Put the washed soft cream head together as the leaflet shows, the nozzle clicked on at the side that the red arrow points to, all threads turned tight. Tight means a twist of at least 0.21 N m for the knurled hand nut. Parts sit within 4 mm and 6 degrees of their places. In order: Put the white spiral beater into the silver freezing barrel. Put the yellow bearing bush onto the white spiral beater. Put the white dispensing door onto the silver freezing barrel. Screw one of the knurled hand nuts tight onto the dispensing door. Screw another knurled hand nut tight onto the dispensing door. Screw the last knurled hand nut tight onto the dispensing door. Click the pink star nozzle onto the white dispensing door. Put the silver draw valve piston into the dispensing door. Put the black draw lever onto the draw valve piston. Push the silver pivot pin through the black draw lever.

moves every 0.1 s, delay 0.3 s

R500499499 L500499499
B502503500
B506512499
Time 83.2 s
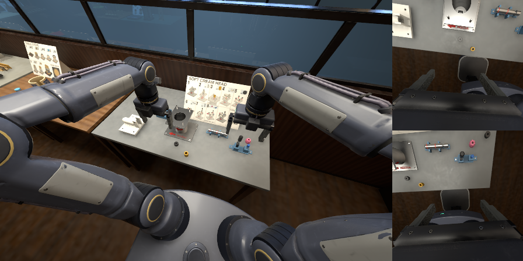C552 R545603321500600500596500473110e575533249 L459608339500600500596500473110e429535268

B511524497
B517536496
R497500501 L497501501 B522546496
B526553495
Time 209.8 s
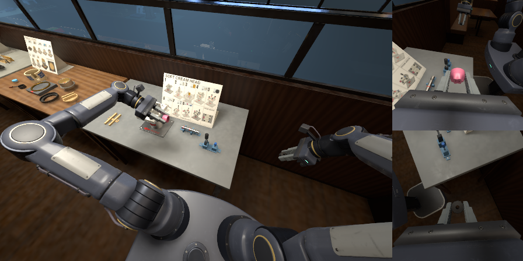C552 R595633316469591526564500577027e588535242 L464618355584550477473500404034e393576294

B513572490
B513573490
B513572491
B513569491
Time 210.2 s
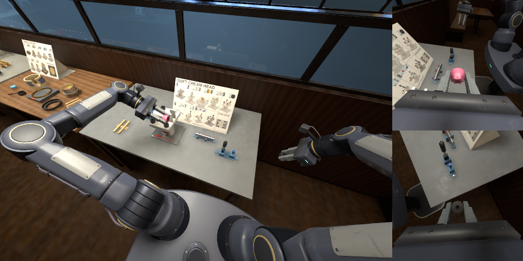C552 R595633316469591526564500577027e588535242 L464618355584550477473500404034e393576294

B512564492
B511563491
B510558492
B510554493
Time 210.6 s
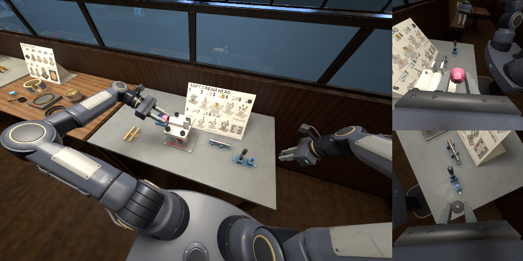C552 R595633316469592526564500577027e588535241 L464618355584550477473500404034e393576294

B509549494
B508545494
B506538495
B505531496
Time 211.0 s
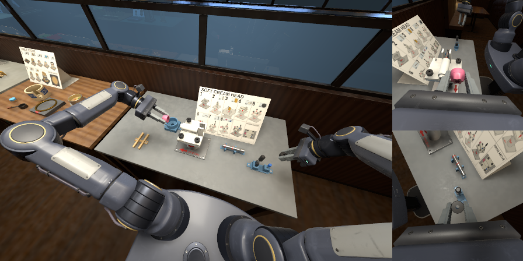C552 R595633316469591526564500577027e587535242 L464618355584550477473500404034e392576294

B505526496
B504520497
B502514498
hold
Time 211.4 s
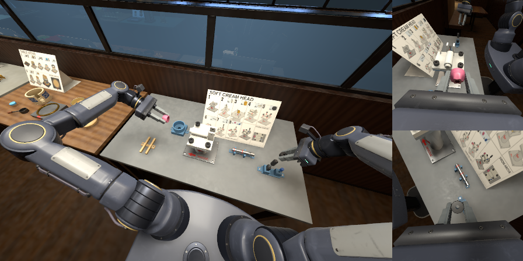C552 R595633316469591526564500577027e586535242 L464618355584550477473500404034e391576295

hold
hold
hold
hold
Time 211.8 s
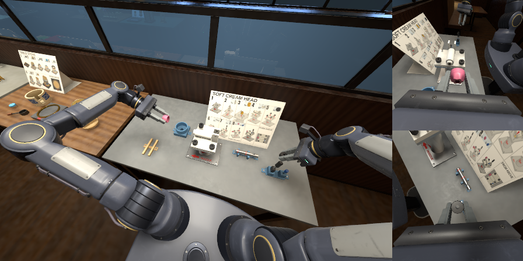C552 R595633316469591526564500577027e585535243 L464618355584550477473500404034e391576295

hold
hold
R486497510
R470494521500498500500
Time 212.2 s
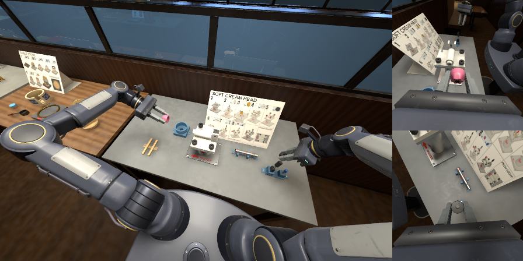C552 R595633316469591526564500577027e584535243 L464618355584550477473500404034e390576296

R459492527500488500500
R455489529500477500500
R454488529500465500500
R453488529501457501500
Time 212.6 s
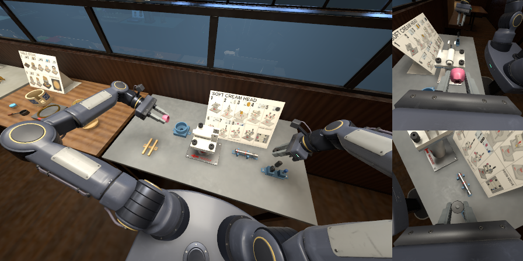C552 R584631323467592523558500581027e583535247 L464618355584550477473500404034e390576296

R454489529501454501500
R454490528500453501500
R454491528500453500500e481519554
R456493528501454500500e476524554
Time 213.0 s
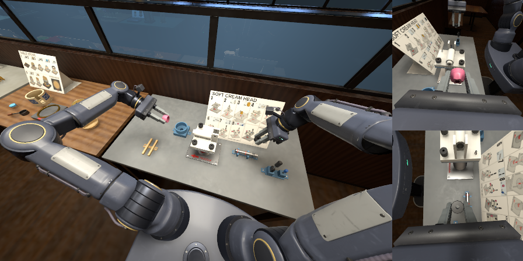C552 R567627334460591505512500599027e581537259 L464618355584550477473500404034e390576295

R455496529501453501500e472530555
R456501530500453501500
R459508529500454500500
R464516527501456500500
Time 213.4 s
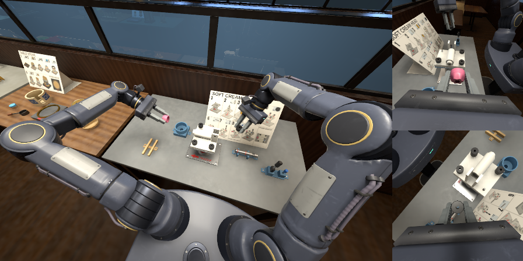C552 R547623346466592478446500584027e573545281 L464618355584550477473500404034e390576295

R472525521501459500500
R483531514500465500500
R494531506500477500500
R499527501501488501500
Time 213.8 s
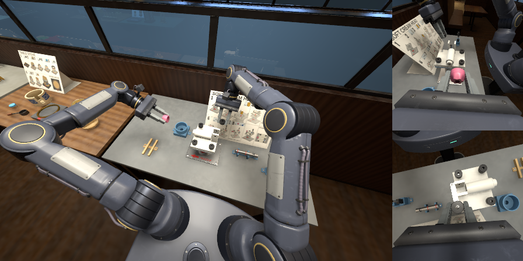C552 R531628358487591461405500532027e559562303 L464618355584550477473500404034e390576295

R501516499501495501500
R501505499
hold
hold
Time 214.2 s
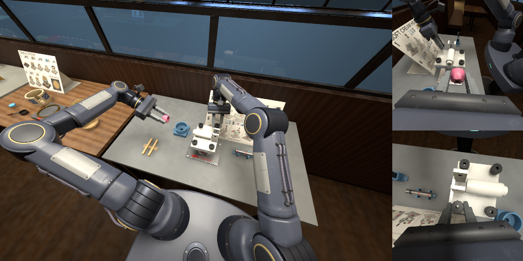C552 R528641361499591459400500503027e551574310 L464618355584550477473500404034e390576295

hold
hold
R501499498
R502499498
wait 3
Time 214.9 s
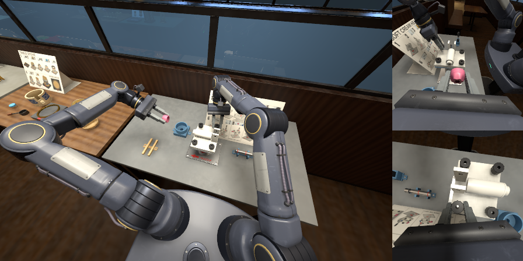C552 R528641361499591459400500503027e551574311 L464618355584550477473500404034e390576295

R500505498
R500510499
R501512499
R501511499
R501507498
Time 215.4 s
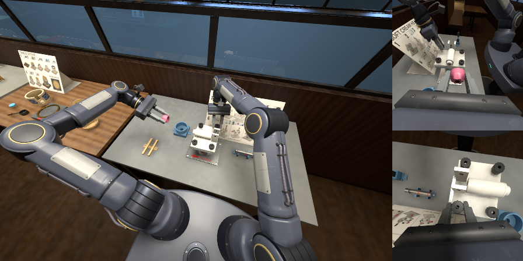C552 R528642361499591459400500503027e551574311 L464618355584550477473500404034e390576295

R501502498
hold
hold
R501502498500500500510
